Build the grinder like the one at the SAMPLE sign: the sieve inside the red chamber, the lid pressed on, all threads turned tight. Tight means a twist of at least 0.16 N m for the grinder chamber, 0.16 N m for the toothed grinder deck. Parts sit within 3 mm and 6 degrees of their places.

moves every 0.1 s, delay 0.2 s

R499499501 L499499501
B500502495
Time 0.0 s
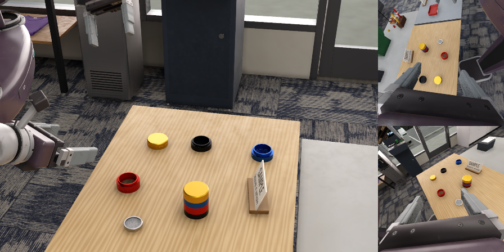C533 R442638452546550573580512441094e417541401 L449624540513573433409535520094e414519566

B502507483
L499500501 B504514467
B506520452
B507524441
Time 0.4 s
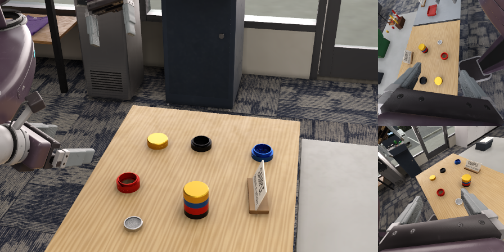C533 R441638451549549572578512439094e415541401 L450623539511573433409535524094e415519566

B508527434
R500500500 B508527432
B508526435
B507523442
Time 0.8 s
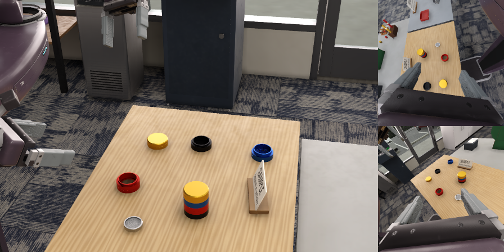C533 R433638451561550562566512425094e400541406 L458624536499573432415535539094e428519568

B505519454
B503513469
B501506485
hold
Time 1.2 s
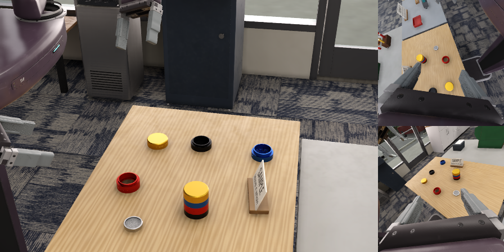C533 R426638451570550551553512416094e385541412 L465624531488573433423535553094e441519567

hold
hold
hold
hold
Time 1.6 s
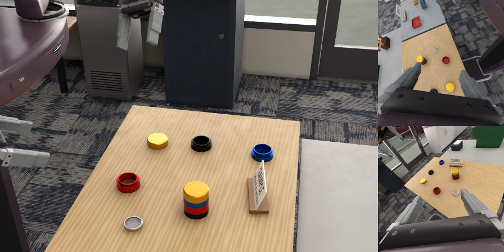C533 R425638451571549550552512415094e383541414 L465624530487573433423535554094e443519567

hold
R500503501e500504500 L499504501e500504500
R499511500e500512500 L499511500e500512500
R499518500e500519500 L499518500e500518500
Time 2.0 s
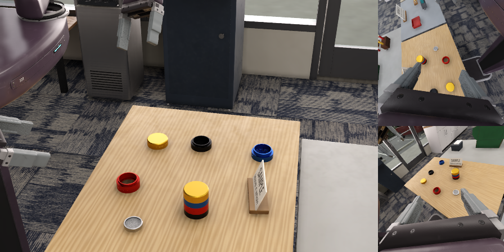C533 R425639451571550550552512415094e383541413 L465624530487573433423535554094e443519567

R500519501e500520501 L500519501e499520500
R500516501e500516501 L500515501e499517500
R499508501e500508501 L500508501e499509500
hold
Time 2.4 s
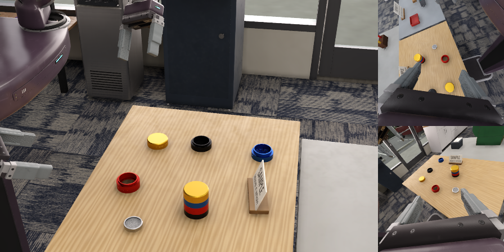C533 R425647451571550550552512415094e383550413 L465632530487573433423535554094e443528567

hold
hold
hold
L497508501504506499500
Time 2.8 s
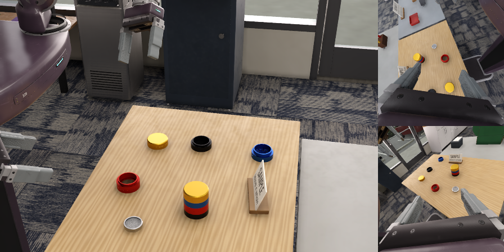C533 R425648451571550550552512415094e383550414 L465633530487573433423535554094e443529567

L494517502509512498500
L492526502514519497500
L492531503516525495496
L494534503517529492500
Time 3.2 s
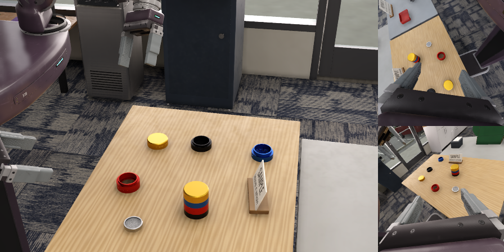C533 R425648451571550550552512415094e383550414 L464638531480579442431531566094e444530565

L497534502517531489497
L501536499516534485500
L505539494513537482500
L508540485509539479500
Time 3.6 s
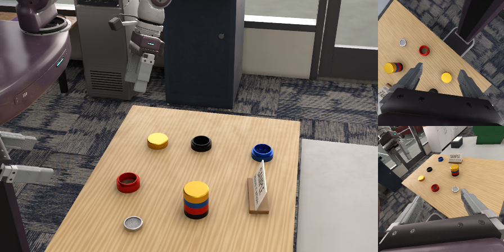C533 R425648451571550550552512415094e383550414 L462653531473593475472517594087e451535554

L510539477506540479495
L507535470501538480500
L503530466497534483500
L499523469496526486500
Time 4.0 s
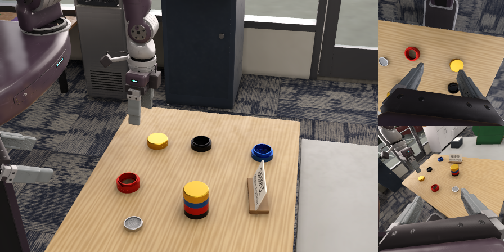C533 R425648451571550550551512415094e383550414 L465671523494600498533504594082e454544536

L496517472494518489500
L494514475493514491500
L491516474493512493497
R500499501 L487519468493511494500
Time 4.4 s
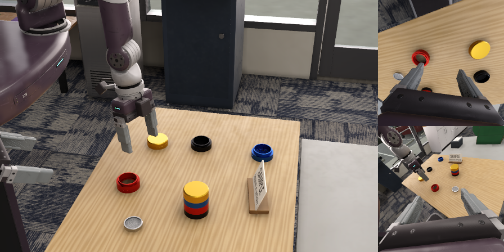C533 R425648451571550550552512415094e383550414 L465682510512599490565500576082e446556528

L485519466493510494500
L487514473494508496500
L491508483496505498500
L496503494
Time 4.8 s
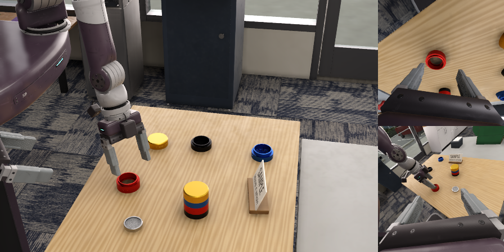C533 R425648451571550550552512415094e383550414 L460690496519596479577499564079e433569529

hold
L500499500
L499499501499500500500
hold
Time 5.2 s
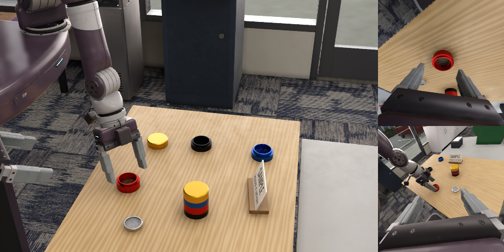C533 R425648451571550550552512415094e383550414 L458692493519595476579500562079e430573530

hold
hold
hold
L502508502500499500497
L503517503500499500490
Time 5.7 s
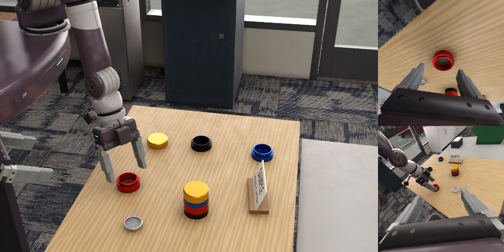C533 R425648451571550550552512415094e383550414 L458692493519595476579500562079e429574531

L501520503e508515491
L500516502e509511490
L500509500
hold
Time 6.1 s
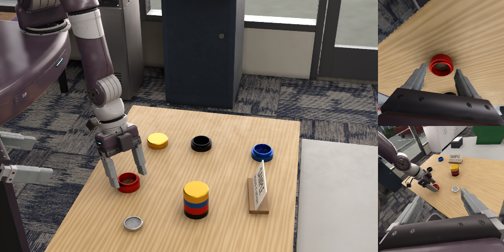C533 R425648451571550550552512415094e383550414 L459698494520595476578499562069e431579529

hold
L499499502500500500460
L499500502500500500460
L500500501500500500460
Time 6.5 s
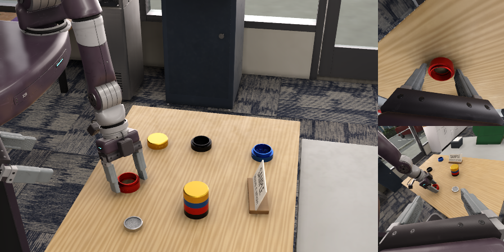C533 R425648451571550550552512415094e383550414 L459700494519595476578500562069e432580528

L500500501500500500490
L500500501500500500490
L500500501500500500490
hold
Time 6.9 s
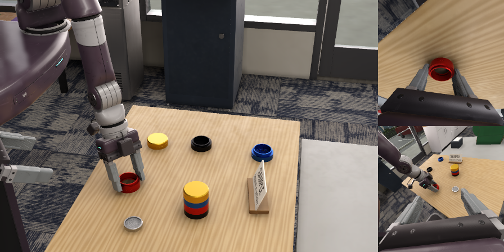C533 R425648451571550550552512415094e383550414 L459700494520595476578500562057e432580528

hold
Re500500501 L504490505500498500500e503490501
Re500500502 L510481510500495500500e507481503
L522478519500491500500
L532481529500487500500
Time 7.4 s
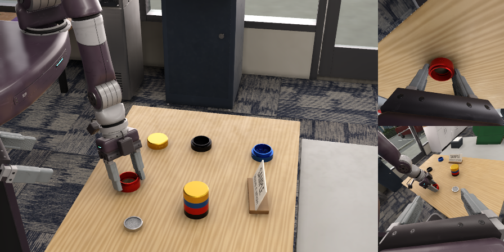C533 R425648451571549550552512415094e383550414 L459699495520595476577500563057e433579528

L537484535500485500500
L539487537500484500500
L540490538500484500500
L541492540500484500500
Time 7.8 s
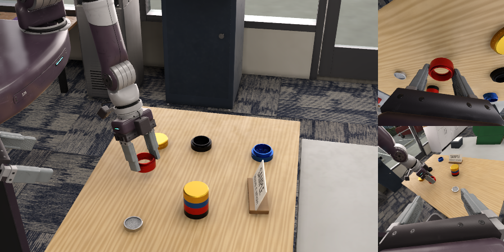C533 R425648451571549550552512415094e383550414 L471690504523595480565500576057e437571534

L542494541500484499500
L541497541500485499500
L540501540500486500500
L537503537500487500500
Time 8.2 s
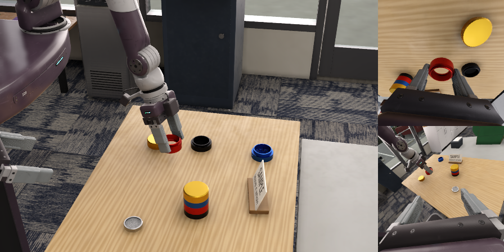C533 R425648451571549550552512415094e383550414 L489687521528595486543500590057e446570544

L529503530500490499500
L520502522501493499500
L510501513
L504499505
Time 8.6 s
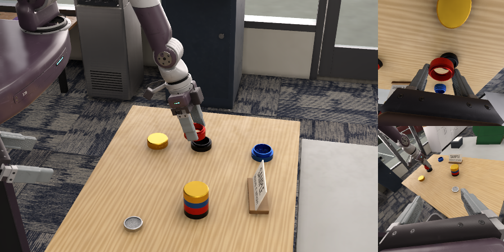C533 R425648451571550550552512415094e383550414 L502688533529595491529501596057e452573549

Le535482491
Le534482490
Le534482490
Le535482490
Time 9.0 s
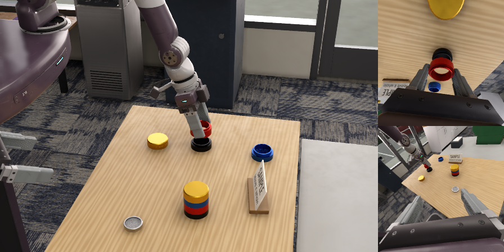C533 R425648451571550550552512415094e383550414 L505688536530595492526500597057e453574550

L499499501e534481491
L498499501
Le534481491
Le535481491
Le535481491
Le535481491
hold
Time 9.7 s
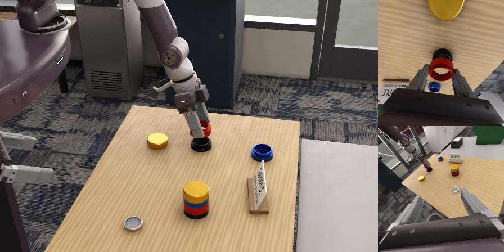C533 R425648451571550550552512415094e383550414 L505688536530595492526500597057e453574550

hold
L500508501
L501516501
L500516502
L500512502
L500506501
hold
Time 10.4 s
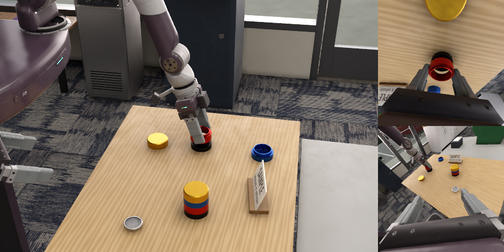C533 R425648451571550550552512415094e383550414 L505695536530595492526500597057e456579550

hold
hold
L499500501500500500525
hold
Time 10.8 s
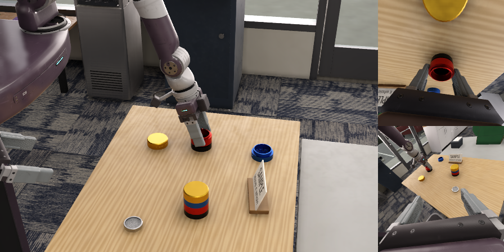C533 R425648451571550550552512415094e383550414 L505695536530595492526500597057e456579549

hold
hold
L499499501497488504500
Re500500499 L498499501493466510500e502503499
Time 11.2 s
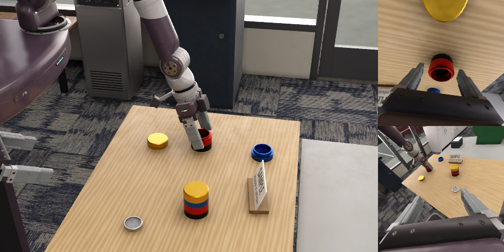C533 R425648451571550550552512415094e383550414 L505696536530595492526500597082e456580549

L498499501491451514500
L497499501493447516500
L497499501495445516500
L498499501498445514500
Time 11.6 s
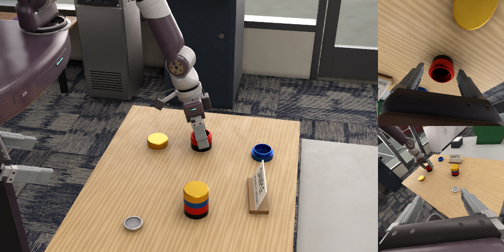C533 R425648451571550550552512415094e383550414 L504695536518598496473509596082e458581549

L498499502499446510500
L498499501499445505500
L499499501499445501490
Re500500499 L499499501500445500500e498502500
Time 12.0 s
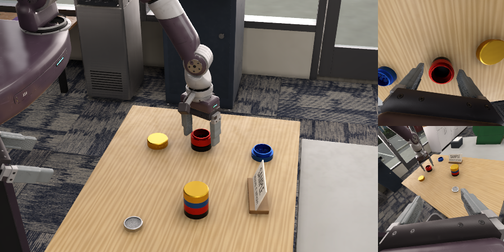C533 R425648451571550550552512415094e383550414 L504695537501600500415501553082e462583548

L499499501500445500500
L500499500499445500500
L500499501499445500500
L499500501500445500500
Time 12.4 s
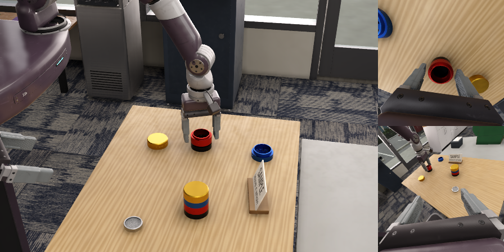C533 R425648451571550550552512415094e383550414 L504695537500600500404500473072e462583548

L499500501500457500460
L499499501500479500460
L499499501500495500460
L499499501500500499490
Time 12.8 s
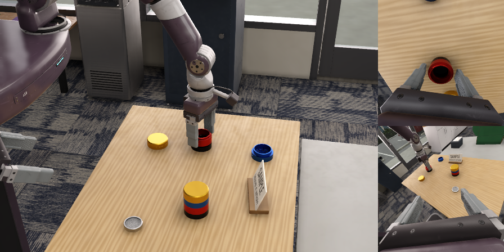C533 R425648451571550550552512415094e383550414 L504695537500600500449500414057e463583548

L500501501500504499490
L500504501500511500490
L499505501500524500500
L499505501500542500500
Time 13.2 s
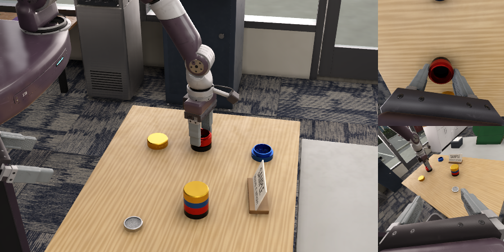C533 R425648451571550550552512415094e383550414 L504695536500600500450500414057e463583548

Re500500499 L499505501501554500500e498506500
L499505501501557500500
L499505501501557500500
L498505501501558500500
